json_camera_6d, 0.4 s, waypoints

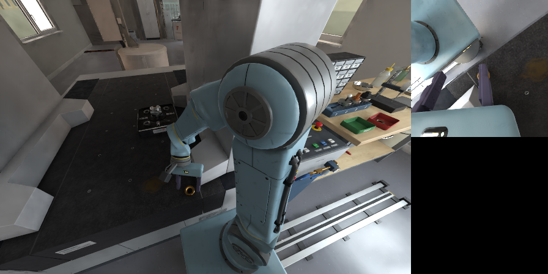R -92 175 495, -7 97 25, -99 -10 9, 61. Base. Camera 636, 0 -72 -70
{"arm": {"position": [-0.092, 0.175, 0.495], "rotation": [-0.111, 0.244, -0.964, -0.991, -0.095, 0.090], "gripper": 0.061}, "base": [0.000, 0.000, 0.000]}

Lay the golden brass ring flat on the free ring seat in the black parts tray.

{"arm": {"position": [-0.099, 0.191, 0.518], "rotation": [0.263, 0.219, -0.940, -0.953, 0.212, -0.217], "gripper": 0.061}, "base": [0.000, 0.000, 0.000]}
